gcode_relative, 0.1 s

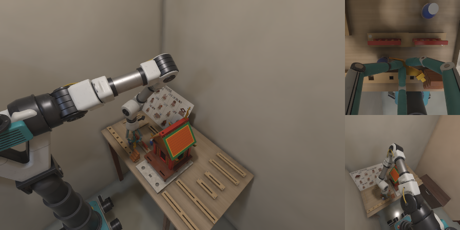R 117 -483 74, 0 -1 -100, -90 44 0, 3, tips 0 -6 198, 12 6 199, -5 2 199. Base. Camera -578 -183 1037, 54 -48 -69, -61 -79 7

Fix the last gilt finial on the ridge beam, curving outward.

G91 G1 X10.9 Y5.4 Z17.1 A0.0 B0.0 C0.0 S0.0
